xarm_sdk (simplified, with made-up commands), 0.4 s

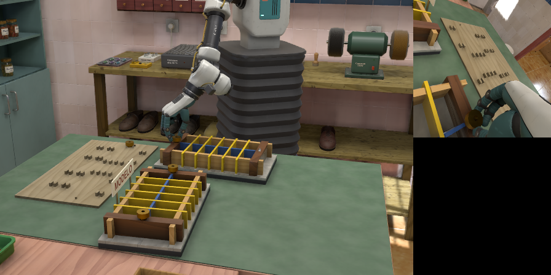R 471 -472 83, -1 0 -100, 8 -100 0, 10, tips 14 35 123, 25 66 126, 6 54 122, -10 43 56, -22 42 51. Base. Camera 2013 -785 640, -91 25 -34, 26 97 0
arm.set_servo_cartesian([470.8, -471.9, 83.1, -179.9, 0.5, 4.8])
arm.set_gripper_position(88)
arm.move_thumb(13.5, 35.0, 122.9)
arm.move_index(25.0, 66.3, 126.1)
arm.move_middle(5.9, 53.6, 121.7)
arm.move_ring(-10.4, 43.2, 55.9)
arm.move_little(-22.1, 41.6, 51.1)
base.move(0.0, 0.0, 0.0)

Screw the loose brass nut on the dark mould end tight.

arm.set_servo_cartesian([472.8, -470.8, 84.5, -180.0, 0.0, -4.1])
arm.set_gripper_position(0)
arm.move_thumb(23.8, 64.1, 110.2)
arm.move_index(20.6, 41.5, 117.7)
arm.move_middle(5.4, 46.8, 118.3)
arm.move_ring(-10.8, 42.8, 55.4)
arm.move_little(-21.5, 41.2, 52.0)
